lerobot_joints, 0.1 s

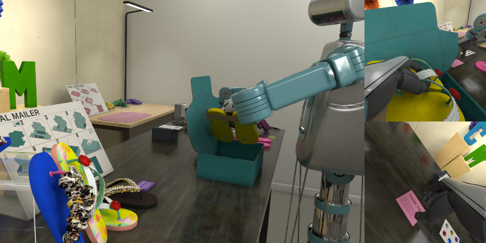R joints 55 40 -52 65 60 -55 -2, 600 -324 978, -6 -4 -100, 95 31 -7, 35, tips 15 22 124, 21 72 126, 4 72 125. L joints 67 35 -87 131 21 -70 110, 392 -11 1090, 5 -54 -84, -100 3 -8, 0, tips 16 -49 121, 21 -57 123, 4 -40 122. Torso joints 439. Base. Camera 156 1267 1337, 33 -92 -19, -94 -35 4
{"right_j1.pos": 55.1, "right_j2.pos": 39.5, "right_j3.pos": -51.7, "right_j4.pos": 64.8, "right_j5.pos": 59.6, "right_j6.pos": -55.3, "right_j7.pos": -2.2, "right_grip.pos": 36, "right_thumb_x.pos": 15.2, "right_thumb_y.pos": 22.0, "right_thumb_z.pos": 124.4, "right_index_x.pos": 20.9, "right_index_y.pos": 71.6, "right_index_z.pos": 125.6, "right_middle_x.pos": 4.2, "right_middle_y.pos": 71.9, "right_middle_z.pos": 125.4, "left_j1.pos": 67.2, "left_j2.pos": 34.7, "left_j3.pos": -87.2, "left_j4.pos": 131.0, "left_j5.pos": 20.6, "left_j6.pos": -70.1, "left_j7.pos": 109.7, "left_grip.pos": 0, "left_thumb_x.pos": 15.9, "left_thumb_y.pos": -49.1, "left_thumb_z.pos": 120.7, "left_index_x.pos": 21.2, "left_index_y.pos": -57.5, "left_index_z.pos": 123.3, "left_middle_x.pos": 4.2, "left_middle_y.pos": -40.5, "left_middle_z.pos": 121.6, "t1.pos": 439.2, "forward.pos": 0.0, "left.pos": 0.0, "turn_left.pos": 0.0}

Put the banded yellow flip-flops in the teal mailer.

{"right_j1.pos": 55.1, "right_j2.pos": 39.6, "right_j3.pos": -51.6, "right_j4.pos": 64.9, "right_j5.pos": 59.7, "right_j6.pos": -55.4, "right_j7.pos": -2.2, "right_grip.pos": 36, "right_thumb_x.pos": 15.1, "right_thumb_y.pos": 22.1, "right_thumb_z.pos": 124.4, "right_index_x.pos": 20.9, "right_index_y.pos": 71.8, "right_index_z.pos": 125.7, "right_middle_x.pos": 4.2, "right_middle_y.pos": 71.8, "right_middle_z.pos": 125.5, "left_j1.pos": 64.1, "left_j2.pos": 30.0, "left_j3.pos": -89.4, "left_j4.pos": 126.6, "left_j5.pos": 14.7, "left_j6.pos": -69.5, "left_j7.pos": 111.1, "left_grip.pos": 0, "left_thumb_x.pos": 15.9, "left_thumb_y.pos": -60.9, "left_thumb_z.pos": 115.0, "left_index_x.pos": 20.5, "left_index_y.pos": -47.2, "left_index_z.pos": 119.2, "left_middle_x.pos": 5.2, "left_middle_y.pos": -37.5, "left_middle_z.pos": 119.6, "t1.pos": 438.4, "forward.pos": 0.0, "left.pos": 0.0, "turn_left.pos": 0.0}
